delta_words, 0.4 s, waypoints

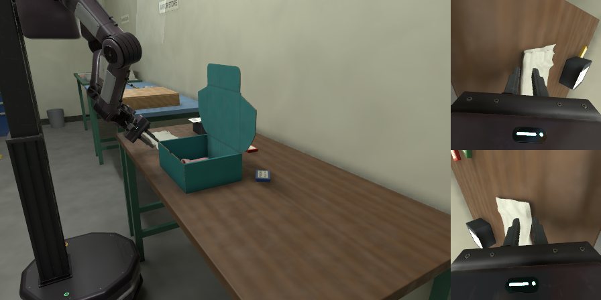R -312 404 1262, 60 73 33, -64 69 -35, 22. L -434 404 1486, 60 73 33, 64 -69 35, 22. Base. Camera 446, 0 33 94, 100 0 0

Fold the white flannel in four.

R left 10 up 30 near 5 tipnear 3 tipleft 5 open 5 L left 5 up 30 near 5 tipnear 3 tipleft 5 open 8 B500499500
